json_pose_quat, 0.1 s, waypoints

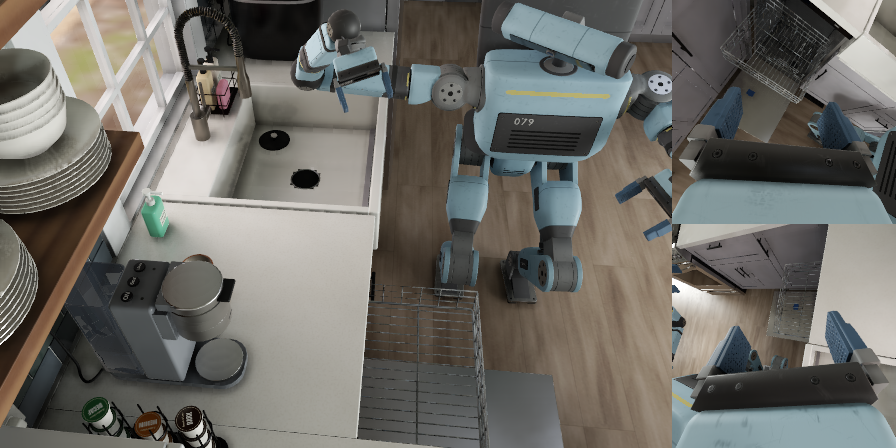R 428 -505 1292, 71 37 -60, 30 -93 -22, 94. L 603 89 1148, 25 -76 -59, -92 -38 10, 94. Camera 1503 -443 2049, -67 -9 -74, -11 99 -2
{"right": {"position": [0.428, -0.505, 1.292], "rotation": [0.163, -0.890, -0.091, -0.416], "gripper": 0.094}, "left": {"position": [0.603, 0.089, 1.148], "rotation": [0.287, 0.756, -0.475, 0.347], "gripper": 0.094}}

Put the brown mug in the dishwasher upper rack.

{}
